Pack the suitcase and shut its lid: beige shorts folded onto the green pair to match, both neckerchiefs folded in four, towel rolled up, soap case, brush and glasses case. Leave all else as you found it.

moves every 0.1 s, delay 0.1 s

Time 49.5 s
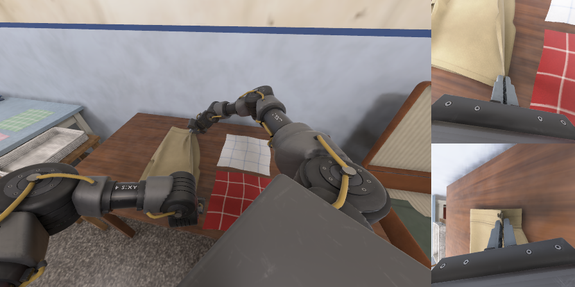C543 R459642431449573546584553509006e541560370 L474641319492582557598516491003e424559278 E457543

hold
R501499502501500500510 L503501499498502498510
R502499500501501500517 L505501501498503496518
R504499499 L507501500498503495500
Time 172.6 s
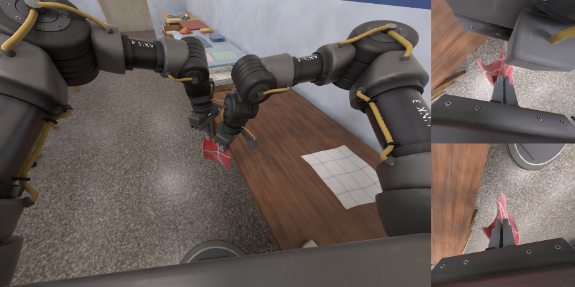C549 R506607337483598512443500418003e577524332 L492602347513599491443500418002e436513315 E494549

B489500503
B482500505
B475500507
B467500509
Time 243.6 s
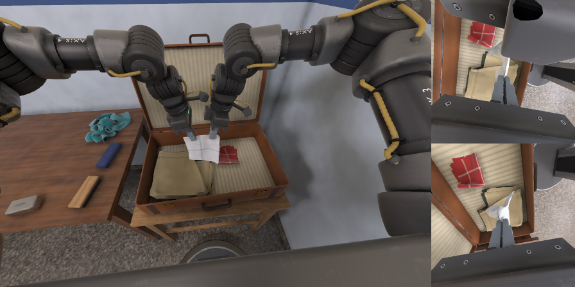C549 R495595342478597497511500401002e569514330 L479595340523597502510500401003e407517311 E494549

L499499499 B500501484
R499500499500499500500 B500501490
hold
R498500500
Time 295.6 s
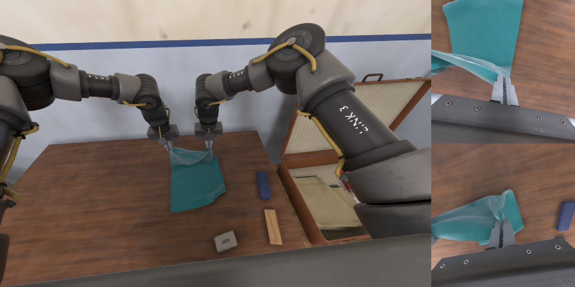C549 R491626357498600500600502510004e541525330 L447625352502600500401502490004e406525315 E494549

Re502505497 Le499505496
Re502506496 Le499507495
Re502506496 Le499506495
Re502507496 Le499507495
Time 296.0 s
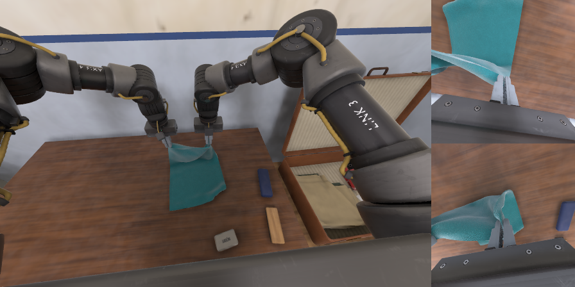C549 R491618357498600500600502510004e542520329 L447618352502600500401502490004e406520313 E494549

Re502507496 Le500506495
Re502507495 Le500507495
Re501507495 Le500507494
Re501508494 Le500508494
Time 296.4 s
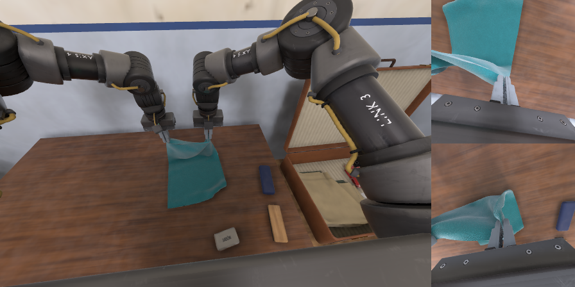C549 R491610357498600500600502510004e543515327 L447610352502600500401502490004e406515311 E494549

Re501508494 Le501508494
Re501508494 Le501508494
R500500500e501507494 Le501507494
Re500507495 Le501506495
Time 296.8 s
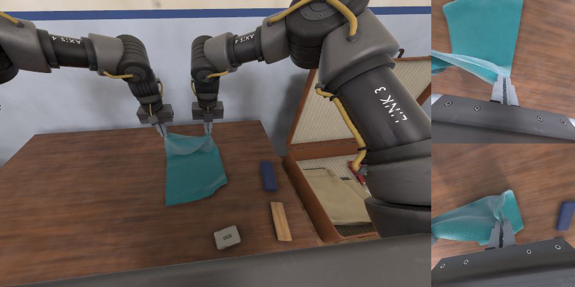C549 R491601357498600500600502510004e543509325 L447601352502600500401502490004e406510309 E494549

Re500505497 L500500500e501505497
L500501500e501503498
Le500502499
R500501500500499500500
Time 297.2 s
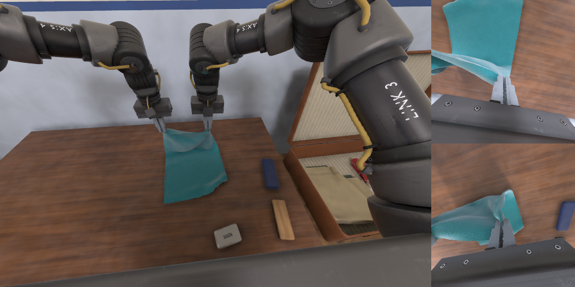C549 R491596357498600500600502510004e543506323 L447596352502600500401502490004e406506307 E494549

hold
hold
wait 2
R501500499 L500500499
R501500498 L501500498 B501500500
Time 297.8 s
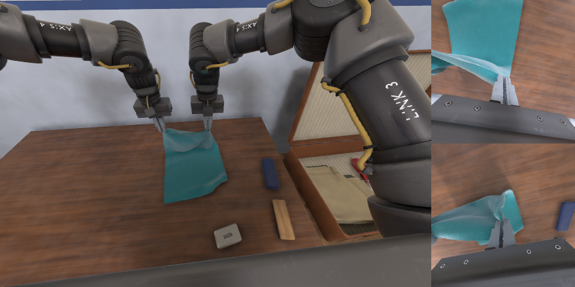C549 R491596357498600500599502510004e543506323 L447596352502600500401502490004e406506307 E494549

R502500496 L502500496 B503500501
R502500494 L501500494 B506500502
R501500493 L500500493 B508500504
R501500491 L500500491 B510500506
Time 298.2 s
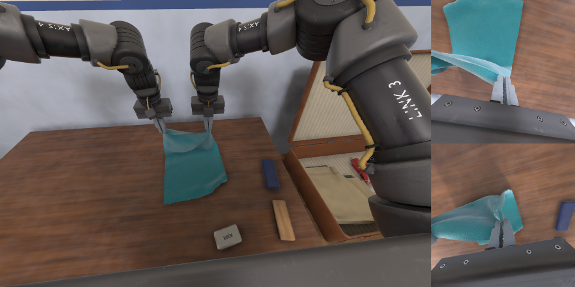C549 R492596356498600500599502510004e544506324 L447596351502600500401502490004e406506307 E494549

R501500488 L501500488 B511500507
R502500485 L502500486 B513500507
R504500484500501500500 L504500486500501500500 B515500507
R505500484 L505500486 B516500508
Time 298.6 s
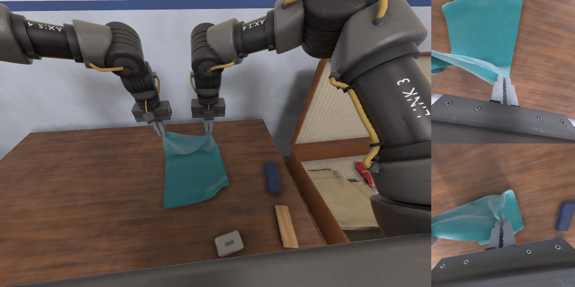C549 R493596351498600500599501510004e547504323 L448596346502600500401502490004e403506306 E494549

R506501485 L506500485 B516500509
R505501484499500500500 L505500484499501500500 B516500509
R505499482499501500500 L505500484 B517500508
R506499483 L505500485500501500500 B516500509
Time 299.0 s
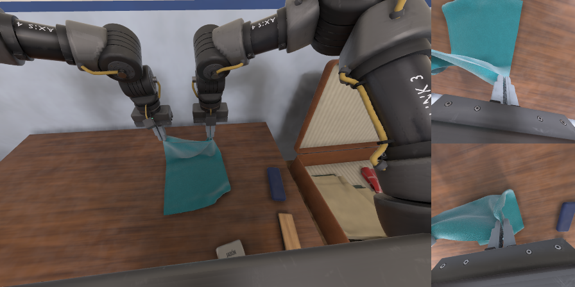C549 R495596345498600500600502509004e551503323 L450596340502600500400502491004e402505304 E494549

R506500484 L505500486500501500500 B516501509
R506500486500501500500 L505500487500502500500 B514501508
R505500487 L505500488 B513501506
R506499488500501500500 L506500490 B511501504
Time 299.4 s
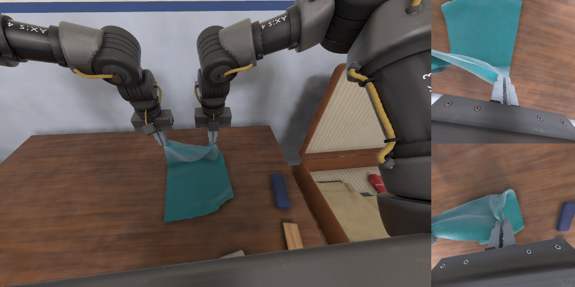C549 R497596338498600500600502508004e554502323 L452596334502600500400502493004e401504304 E494549

R507499490 L507499492500501500500 B510501504
R506500492500501500500e505496498 L506500494 B507501503
R504500495 L504500496500501500500 B505500501
R503500497 L503500498500501500500
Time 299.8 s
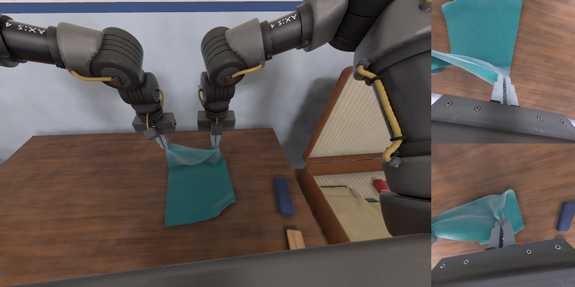C549 R499596334498600500600502506004e557501323 L454596331502600500400502494004e401504304 E494549

R503499498500501500500 L503499499e504496499
R503500499 L503499500500501500500
hold
hold
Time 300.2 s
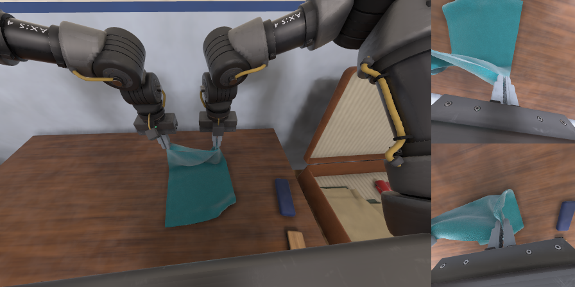C549 R500596334498600500600502505004e558501323 L456596331502600500400502495004e403503304 E494549

hold
hold
hold
hold
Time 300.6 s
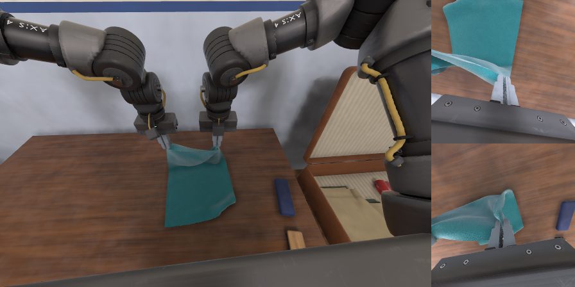C549 R501596334498600500600502505004e558501323 L456595331502600500400502495004e403503304 E494549

R501502504500499500500 L500502503
R501506509 L499506506500499500500
R502510515500498500500 L498511510500498501500
R503513518500497499500 L498514513500497501500
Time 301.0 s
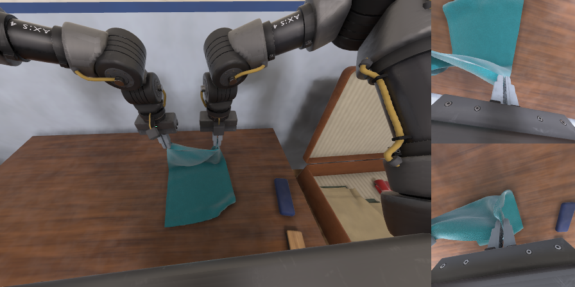C549 R501597336498600500600502505004e558502324 L456596332502600500400502494004e403504305 E494549

R504515520500496499500 L498515514500497501500
R503515519500496500500 L498515514500497501500
R503516518501496500500 L497516514501497501500
R502516517501497499500 L496516514501496501500
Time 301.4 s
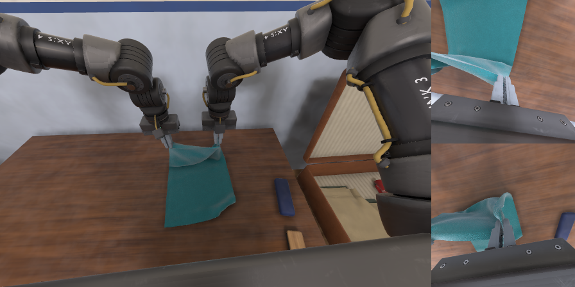C549 R502602343499600499599501510004e557506326 L455602337501600499400501491004e405508308 E494549

R502517517500497498500 L496517514
R502517517500497499500 L496517513500497501500
R502518516 L496518513
R502519515 L496518514
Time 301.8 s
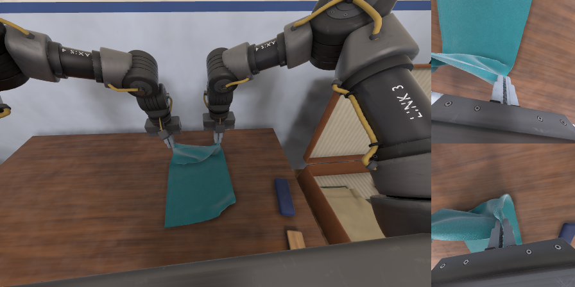C549 R502609350499600499599501514005e554512328 L454609343501600500401501487004e407514311 E494549

R502520514 L496520514
R502520514 L495520514
R501521513 L494521513
R502521512 L494520513
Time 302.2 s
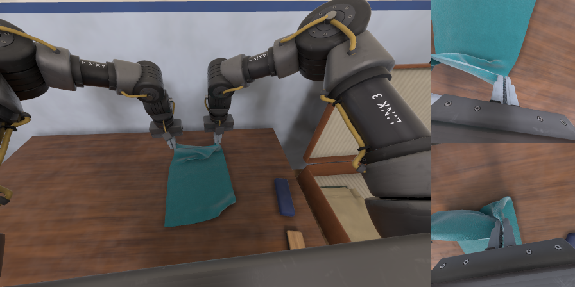C549 R501617356499600500599501514005e552518330 L453617348501600500401501486004e409520314 E494549

R502517510 L494517510
R502513507 L495513507
R503507503 L496507504
R504503501500499498500
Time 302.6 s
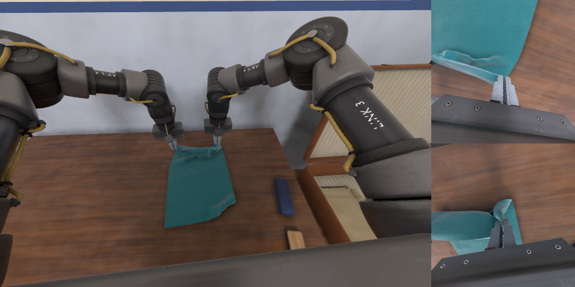C549 R501624360498600500599502514005e549524331 L452624352501600500401501486004e410525316 E494549

R504500500
hold
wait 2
R503500504 L496500504
R502500508 L495500509e507497501
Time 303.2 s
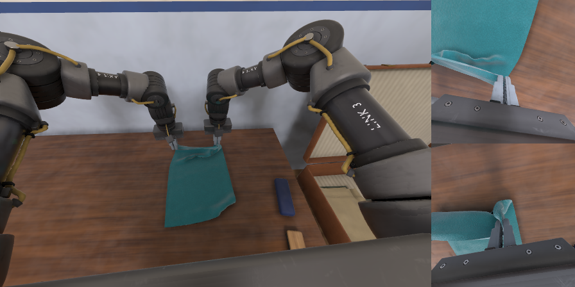C549 R501625361499600500599501514005e549525332 L452625353501600500401501486004e411526316 E494549

R501501514e492508501 L495501515e510499502
R500502518e490509500 L495501519
R500503520e487511500 L494502520
R500504519 L494503519
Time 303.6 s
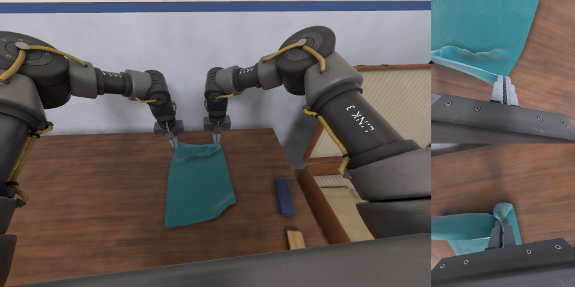C549 R500625366499600499599501514005e546527332 L452625358501600500401501486004e414526317 E494549

R500505518 L494505518
R500508518e486518500 L495508518
R500511517e486520500 L495510518e510518505
R501513516e485521499 L495512516e509520505
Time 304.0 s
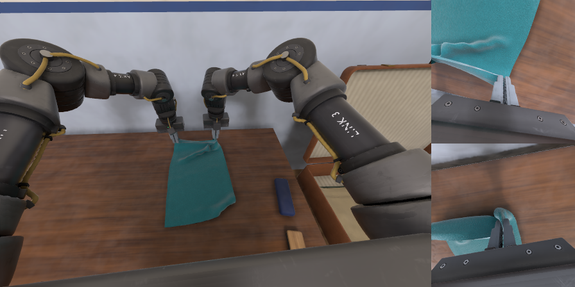C549 R499627373499600499599501514005e541533332 L451627366501600500401501486004e419530319 E494549

R501511514e486519499 L495511513
R501509509e489516499 L495509509
R502505504 L496505505
hold
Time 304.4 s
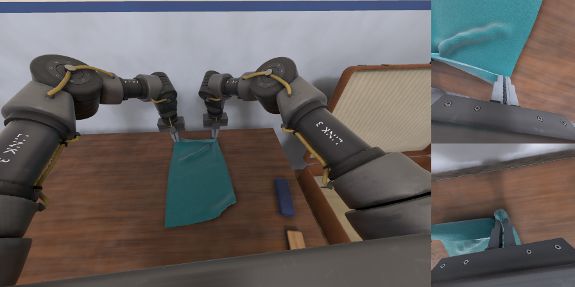C549 R498631378499600499599501514005e535541331 L450632371501600500401501486004e422536320 E494549

hold
hold
hold
R504500497502500499500 L497499497501499502500
R504500494503500499500 L498500493503499502500
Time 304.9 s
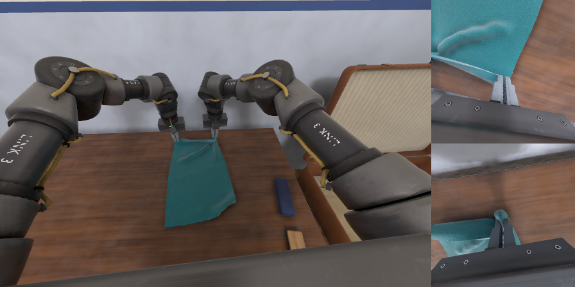C549 R498632379499600500599501514005e535541331 L450632372501600500401501486004e423537321 E494549

R505501490504499499500 L498500489504499502500
R505502487504499499500 L499501487505499501500
R505503486505500500500 L498503487506499501500
R505504487506500500500 L499504488506499502500
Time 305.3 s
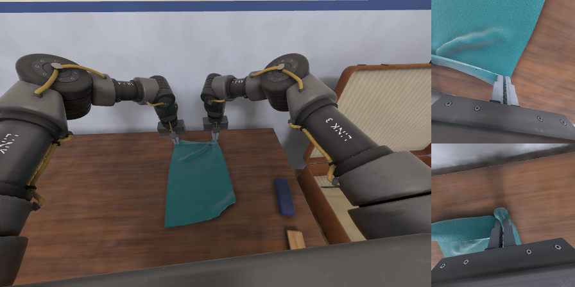C549 R498633375498600506599501515005e541539333 L450633367500600506401501486004e417535320 E494549

R505506488506500500500 L499506489506500502500
R505508489506499500500 L499507489506500502500
R504510490506499500500 L498510490506499502500
R504512491506500499500 L498512491506499502500
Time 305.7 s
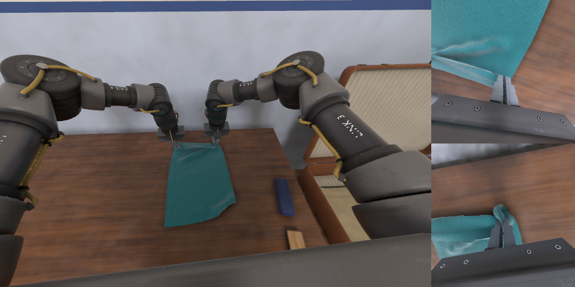C549 R499635370497599514599501515005e549538334 L451635363499599514401501486004e412535318 E494549

R503511493505500499500 L498511494505499501500
R504510495504500499520 L497509495504499501521
R506506498 L494504497
R509503500500500499518 L491502498501499501523
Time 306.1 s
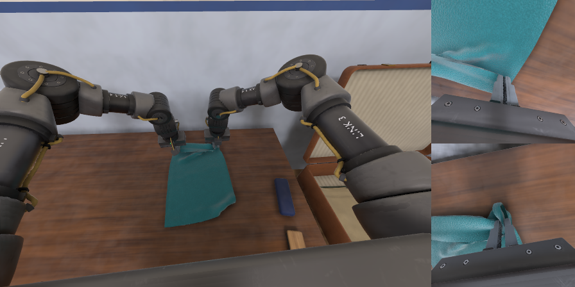C549 R500639368497598521599500514016e551540335 L451639361498598521401501486004e410537318 E494549

R508499501 L492500499
R509499501 L492500499
R508500500 L492499499
R508500501 L492499499
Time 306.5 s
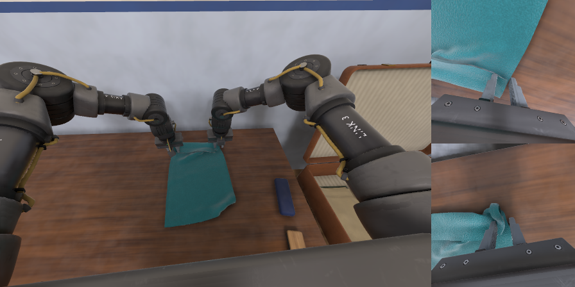C549 R503640368497598520599500514027e554540335 L447640360497598521401500485027e407538317 E494549

R508499501 L492500498
R509499501 L492500498
R509500501 L492500498
R508500501 L492499499
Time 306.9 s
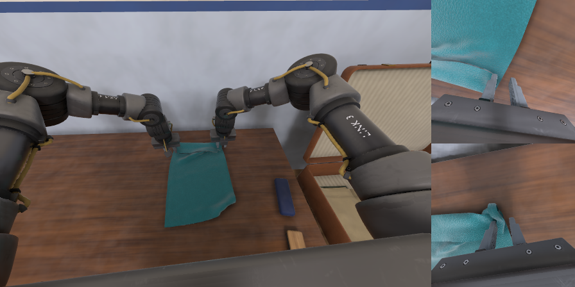C549 R507639369497598520599500514027e557539335 L444639360497598521401500485027e404537316 E494549

R508499501 L492499499
R508498501500500500504 L492498499499500500504
R507493499 L494493496
R506485495498500500510 L495485494498500500509
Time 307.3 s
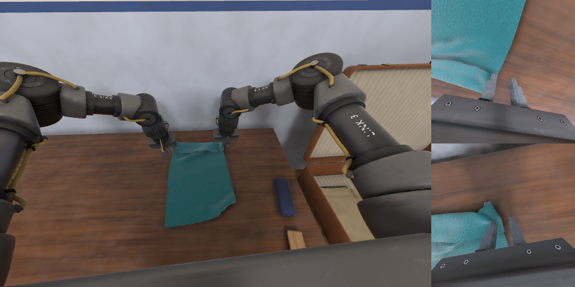C549 R510639369497598520599500514031e560539336 L441639359497598520401500485031e402537315 E494549

R507474492497500500500 L496474491497500500500e494478494
R507467489495500499506 L496467488495500500506e493473492
R506463488494500499500 L497463487494500499500e494471491
R504463488493500499505 L499463487493500499505
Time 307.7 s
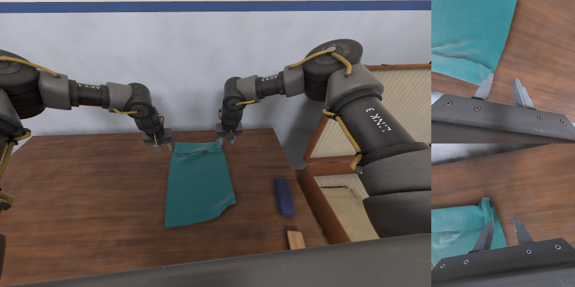C549 R513629366498599516599500514043e564532335 L439629355498599516401500485042e399530313 E494549

R503463488492500499500 L501463488492500499500
R502465488490500498500 L502464488491500499503
R501470490491500499500 L502470490491500499500
R500478493494500499500 L501478493493500499500
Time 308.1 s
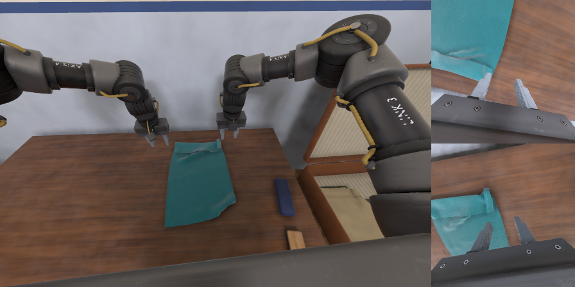C549 R514614361499600504599500514048e565523332 L439614350499600505401500485050e398520310 E494549

R500488496 L501489496
R500496498498500499503
R500500500 L500500500
hold
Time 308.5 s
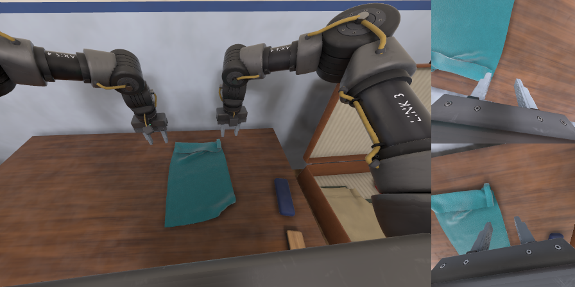C549 R514609360500600500599500514048e565519331 L440609349500600500401500485050e399516309 E494549

hold
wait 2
R500501500500503500500 L500501500500497500500
R500503500500507500500 L500503501500494500500
R499505501500513500500 L501505502500490500500
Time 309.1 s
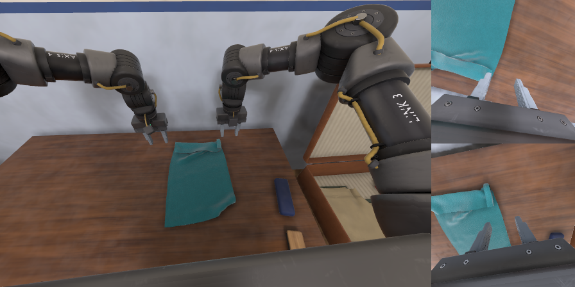C549 R514610360500600500599500512051e564519331 L440610349500600500402500483050e399516309 E494549

R498507501500517500500 L502506502500487500500
R497508502500519500500 L503507502500486500500
R497508502500519500500 L503508503500486500503
R496507501500518500500 L503508503500486500500
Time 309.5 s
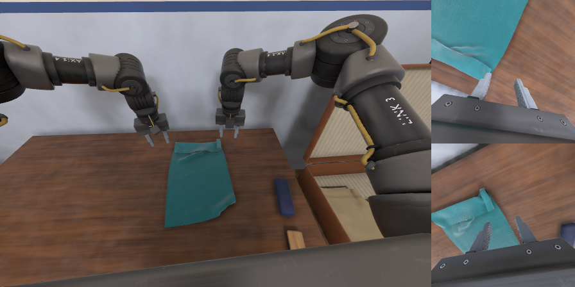C549 R513613360500600500599500488051e564522332 L440613350500600500406500466050e399519310 E494549

R495507501501518500503e495507502 L504507504500486500500
R495507501501519500500e495507502 L505507504500486500500
R494507501500519500500e493508502 L505507504500486500500
R494507502500518500500e493509502 L505507504500486500500
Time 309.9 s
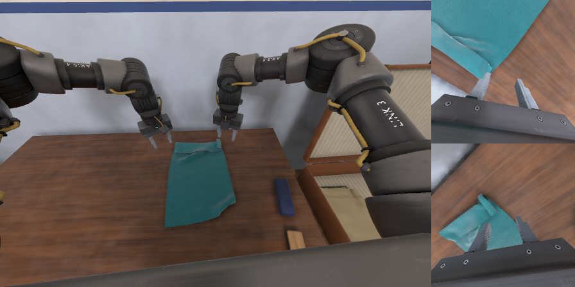C549 R511616361500600500593500462054e562526333 L442616351500600500415500448053e401523312 E494549

R493507502500518500500e493506501 L505507504500486500500
R493507502500519501500e493505501 L506507505500485500500
R493507502500519501500e491501500 L506506505501485500503
R492507502501518500503 L507507505501485500500
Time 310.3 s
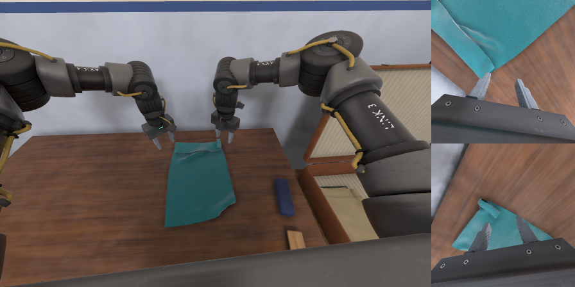C549 R508618362500600500580500440054e559529334 L444618353500600500427500431053e403526314 E494549

R491506502501518500500 L507506506501484499500
R488505503501518501500 L509505508502482499500
R486505504502518501500 L512505509502481499500
R483505504502518501500 L514505510502482500500
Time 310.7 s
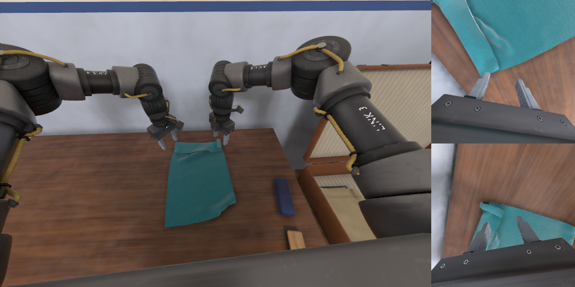C549 R504621363499600501562501421057e556531334 L448621356501600502446502416056e405529315 E494549

R482504504502518501500 L514504511502482499500e514504505
R481504504502518501500 L514505511502481499500e515505505
R482505503502518501503 L514505511502481499503
R483506503502518501500 L514506510502482499500
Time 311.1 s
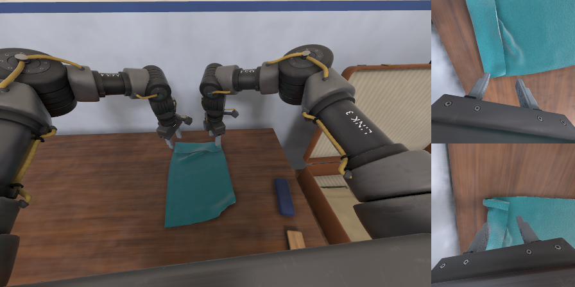C549 R497623364499600504540504408057e549534334 L453623361501600504470504405056e410532317 E494549

R486507504502518501500e486505498 L512506509502482499500
R489509503502518501500e487505498 L509508507502482500500
R491510502502517501500 L507510505502482500500
R495516501502513501500 L504516503502487500500
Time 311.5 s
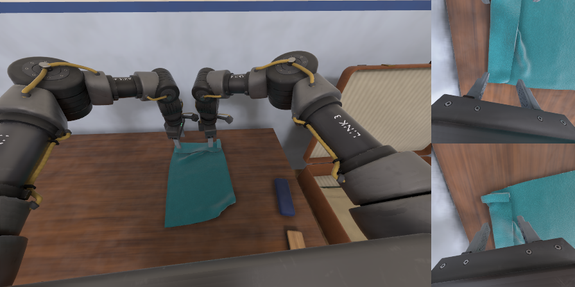C549 R491626366499600507515507401060e543537333 L458626364500600507495507400059e416536319 E494549

R499521501501508500500 L501522501501492499500
R500523500 L500523501
R500520500 L499521500500499500500
R500513499 L500512500
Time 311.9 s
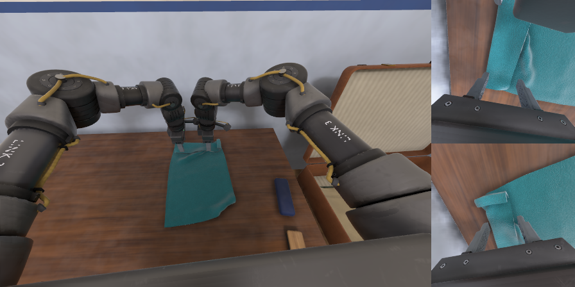C549 R490634366500600508505508400060e541543333 L458634365500600508505508400059e417542320 E494549

hold
L501499500
R500499500
hold
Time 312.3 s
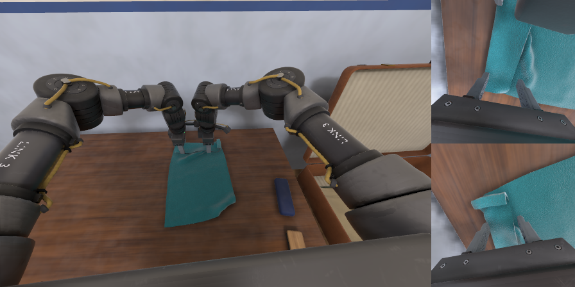C549 R490636366500600508505508400060e541546333 L458636365499600508505508400059e417544321 E494549

R500503500 L500503500
R500509500 L500509500
R500514500 L500514499
R500516500 L500516499
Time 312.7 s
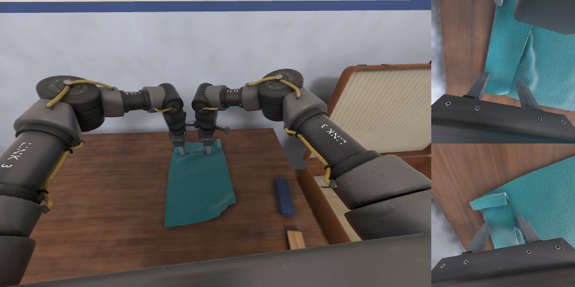C549 R490639366500600508505508400060e540547333 L458638365499600508505508401059e417545321 E494549

R500513501501500501494 L500513501501500500495
R500507502 L500507503
R500501503501500500491 L500501503501500500490
R500500504 L500500503501500500500
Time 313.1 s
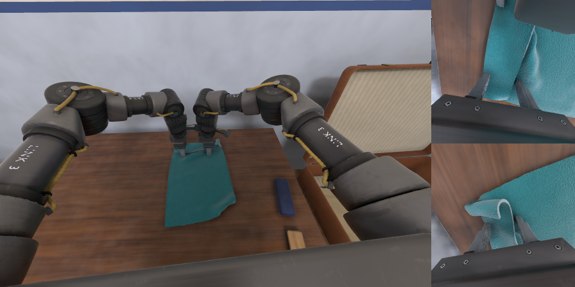C549 R490643367499600509505509401049e540550333 L458643365499600509505509401050e418549321 E494549

R500501504501500500494 L499501504501500500492
R500500504502500500500 L499501504501500500500
R500500504502500500495 L500500503501500500496
R500500504 L500500503502500500500
